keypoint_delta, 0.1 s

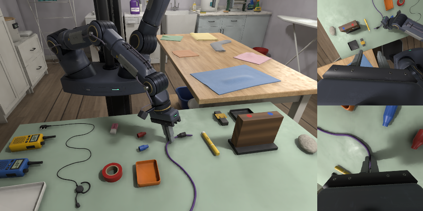R 46 509 581, 25 95 -18, -70 30 65, 5. L 208 58 722, -6 98 -17, -96 -1 26, 44. Camera 1326, 0 53 85, 100 0 0

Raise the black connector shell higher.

R500500500497501504504498497 L500500500
